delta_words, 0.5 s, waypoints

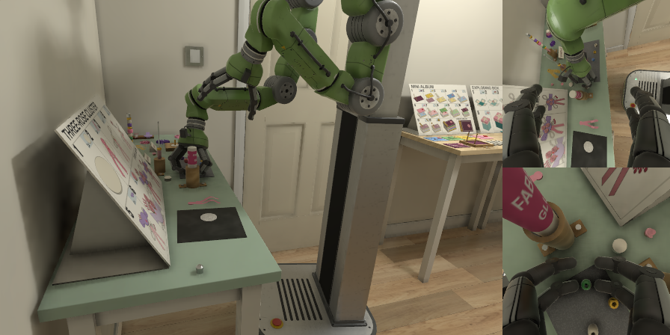R -185 369 949, -9 91 -40, -97 0 23, 22, tips 18 -19 131, 18 19 130, -18 19 130, -18 -19 130. L -61 125 889, -41 82 41, 91 34 23, 126, tips 18 74 147, 18 -74 147, -18 -74 147, -18 74 147. Base. Camera 378, 1 33 94, 100 -4 0

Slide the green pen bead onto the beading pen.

R right 1 down 2 tipaway 0 close 9t500506500i500495500m500496501r500504501 L right 0 tipaway 0
